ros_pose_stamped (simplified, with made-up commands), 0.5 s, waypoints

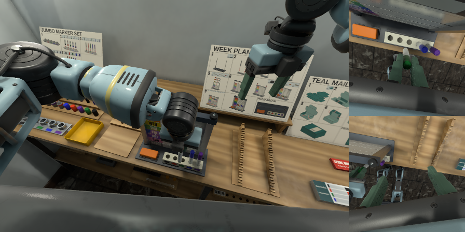R 431 -201 381, 0 -1 -100, 21 -98 0, 80. L 363 0 191, 17 -3 -99, -20 -98 -1, 16. Base. Head 4 48. Camera 112 5 626, 67 5 -74, 7 -100 0
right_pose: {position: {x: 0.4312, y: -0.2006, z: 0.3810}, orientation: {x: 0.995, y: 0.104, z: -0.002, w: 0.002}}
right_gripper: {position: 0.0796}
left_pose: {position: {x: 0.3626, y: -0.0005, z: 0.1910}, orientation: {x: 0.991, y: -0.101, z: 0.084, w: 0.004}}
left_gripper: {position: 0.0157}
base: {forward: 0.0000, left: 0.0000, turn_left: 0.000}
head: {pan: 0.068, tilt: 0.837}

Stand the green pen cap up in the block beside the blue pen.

right_pose: {position: {x: 0.4314, y: -0.1999, z: 0.3810}, orientation: {x: 0.995, y: 0.104, z: -0.002, w: 0.002}}
left_pose: {position: {x: 0.3834, y: -0.0126, z: 0.1650}, orientation: {x: 0.992, y: -0.097, z: 0.085, w: 0.007}}
left_gripper: {position: 0.0000}
base: {forward: 0.0001, left: 0.0002, turn_left: 0.000}
